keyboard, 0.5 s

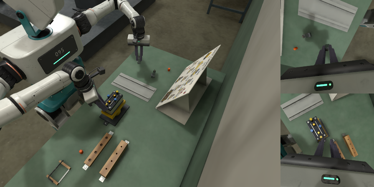R -170 701 456, 25 97 7, 38 -3 -92, 24. L -3 777 879, 1 100 1, -100 1 8, 15. Base. Camera 882, 0 80 60, 100 -1 0

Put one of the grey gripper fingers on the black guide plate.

R> a66 f33 s90 k4 q12 j8 z4 L> a40 r41 s101 e8 x7
